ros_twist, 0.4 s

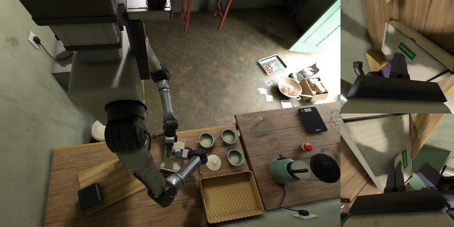R 251 -235 109, -67 23 -70, -67 23 71, 0. L 193 -193 138, -11 -70 -71, 11 70 -71, 0. Base. Camera 140 -373 1192, 8 37 -93, 99 -11 4

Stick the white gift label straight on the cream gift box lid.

right_twist: {linear: {x: 0.003, y: -0.001, z: -0.012}, angular: {x: 0.00, y: 0.00, z: 0.00}}
right_gripper: {position: 0.000}
left_twist: {linear: {x: -0.004, y: -0.038, z: -0.088}, angular: {x: 0.00, y: 0.00, z: 0.00}}
left_gripper: {position: 0.000}
cmd_vel: {linear: {x: 0.000, y: 0.000}, angular: {z: 0.000}}
